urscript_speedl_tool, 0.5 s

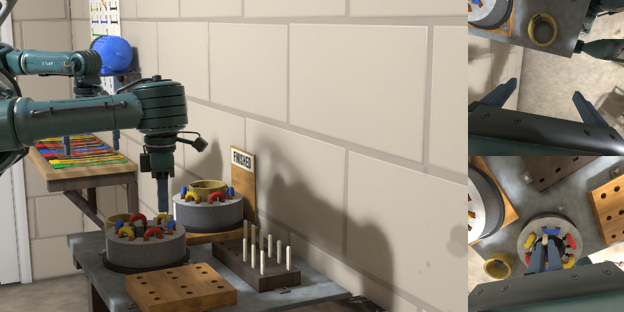R -158 399 1445, 0 100 1, 15 0 -99, 9. L -357 320 1705, 1 100 1, -92 2 -40, 110. Base. Camera 1367, 0 20 98, 100 2 0

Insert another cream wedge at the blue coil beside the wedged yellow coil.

speedl(in_tool([0.000, 0.001, 0.073, 0.00, 0.00, 0.00]), a=5) # right
rq_move(255) # right
speedl(in_tool([0.000, 0.000, 0.000, 0.00, 0.00, 0.00]), a=5) # left
rq_move(0) # left
set_base([0.000, 0.000, 0.000])
